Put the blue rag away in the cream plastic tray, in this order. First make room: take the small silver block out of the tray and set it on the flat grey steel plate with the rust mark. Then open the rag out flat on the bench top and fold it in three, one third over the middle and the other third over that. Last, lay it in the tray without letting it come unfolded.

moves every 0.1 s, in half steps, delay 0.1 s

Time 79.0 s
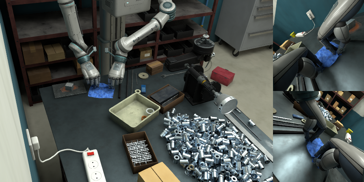C538 R463725550507600502562497422000t518542622i523556622m507549624r492528564l483531556e427596580 L485725549492600499520502598000t516457622i523443622m506448624r492471564l483469557e555651630

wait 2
Rt499509497i500499500m499494497r499501500l500500501 Lt500490496m500507497
Rt498500499i500504501m500503499r499500503l500501504 Lt499499498i501497501m500499499r499500503l500500502
Rt497489500i501511501m501513500r499501509l500499508 Lt499511499i501490501m500487500r499499510l500500507
Rt497483501i501514502m500519500r500500509l500501509 Lt498517500i501488501m500485500r499499508l500500509
Rt497482501i501510501m500519501r500501504l500500506 Lt498517501i500491501m500485500r500499505
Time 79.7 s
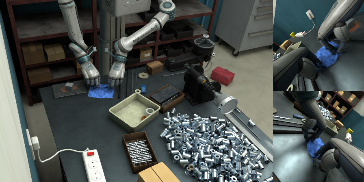C538 R462725550507600503562497422007t516537621i524564623m507554622r492529570l483531562e427597580 L485725549492600499520502598007t516462621i524437623m506443622r492471571l483469561e554651630

Rt499486501i500505500m500518500r500501503 Lt499510500m500485500r500499503
Rt499490500i500501499m499512499r500501503l500501502 Lt500506500m500489499r500499503l500500502
R498504500t499492500m499508499r500501503l500501502 L500502498t500504500m500493499r500499503l500499502
Rm499499501r500501503l500501505 Lm500499500r500499503l500499502
Rt500502501i500498500m500500501 Lt500503501m500504501l500499504
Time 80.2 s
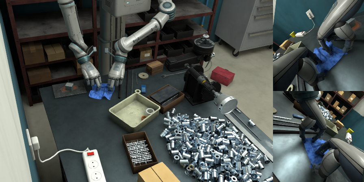C538 R463725550507600503562498422035t515523621i524570623m506576622r492530576l482532567e426597580 L485725549492600499520502598032t515475621i524431623m506425622r492469577l483468567e554651630

Rt501514498i499493499m500495499r500500498l500500501 Lt500499500i500505499m500499501
Rt503525493i498488498m500491497r500499496l501499496 Lt501493499i500508499m500500499r500501498l500500501
Rt503526491i498487497m500488497 Lt501488497i499509498m500502499r500501496l501501496
Rt501513495i499492498m500493498r500499496l502499496 Lt501491498
Rt499499502i500499500m500499501r500499496l502500496 Lt500496499i500502500m500501500r500501496l501501496
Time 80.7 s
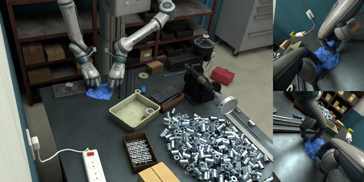C538 R462726550507600503562498422000t517547614i522558621m506565620r492530575l483531566e426597580 L485726549492600499519502598019t516467620i523439622m506428622r492469576l483469567e554651630

Rt499492505i501501501m500503502r500499496l501500496 Lt500502501i501499501r500501496l501501496
Rt499491504i501502501r500499496l501499496 Lm500499501r500501496
Rt499494503i501501501r500499496l500500497 Lr500501496l500500498
Rt500498501m500500501r500499496 Li500501500m500500501r500500497l500499501
Rt500498501m500501501r500500497 Lr500500499l500499502
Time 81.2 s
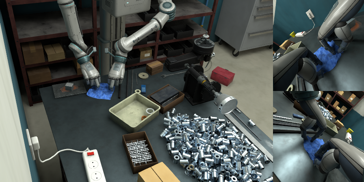C538 R462726550507600503562497422009t516538619i523559622m506566621r492528569l484531560e426597580 L485726549492600499519502598019t516467620i524439623m506429622r492471571l483470562e554651630

Rt500497501m500502501r500501499l500500502 Lt499501501r500499500l500499503
R500500500500502500500i500501500r500501501l500500504 L500500500r500500502l500499504
R500496500500506500500t500497501r499501502l500500505 L500496500500502500500r500500502
R500490500500510500500m500502501r499501503l500501505 L500494500r500500502l500500504
R502484498500514500500t500498501r500501503l500501505 L500492500500502502500t500504500i500497500m500504500r499499503l499500502
R502478498500522500500r500501503l500501504 L500484500500504502500t500506501i500490501m500502500r499499503l500499502
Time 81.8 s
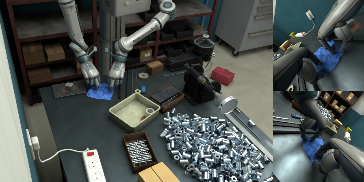C538 R462725550508600502559497419013t516535621i523560622m506567622r492530571l483531563e428595580 L485725549492600499520502598019t515468621i524440622m506428623r492470574l483469566e555651630

R500472498500528500500t499490501i500510501m500503500r500501504l499501506 L500476498500504500500i500491500r500499503l500499502
R496472492500532500500l500500504 L498470492500506500500i500494500l500499502
R492474484500534500500r500501503l500501503 L496468486500508500500t500501500l500499502
R492478480500530500500t500497500l500501502 L494474480500508500500l500500502
R492482480500526500500 L494478478500506500500l500500502
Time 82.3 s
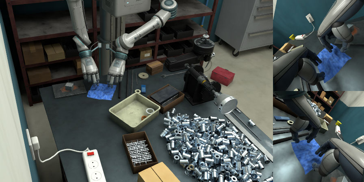C538 R461717548508600500533497406030t514525622i523570623m506571622r492531578l482532570e438587581 L485718547492600500526502597029t515474622i524430623m506430623r492469578l482467569e555647629

R494490486500516500500 L496486484500504500500
hold
R500500500
hold
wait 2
R500522508500510500500 L504522504500508500500
